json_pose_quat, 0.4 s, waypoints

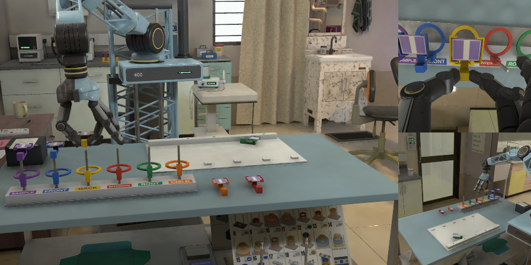R 839 -312 171, -2 4 -100, 11 99 3, 9, tips 0 -18 175, 30 94 176, 0 15 177, -30 102 174. Base. Camera 2092 -330 524, -93 26 -27, 27 96 -1
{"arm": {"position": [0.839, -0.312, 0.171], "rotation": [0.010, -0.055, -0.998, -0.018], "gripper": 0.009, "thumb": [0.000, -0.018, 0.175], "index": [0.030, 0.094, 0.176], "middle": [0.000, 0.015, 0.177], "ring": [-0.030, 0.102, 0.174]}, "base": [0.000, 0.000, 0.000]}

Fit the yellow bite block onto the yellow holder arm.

{"arm": {"position": [0.841, -0.311, 0.157], "rotation": [0.026, -0.055, -0.998, -0.031], "gripper": 0.000, "thumb": [0.000, 0.001, 0.167], "middle": [0.000, -0.016, 0.161], "ring": [-0.030, 0.108, 0.170]}}
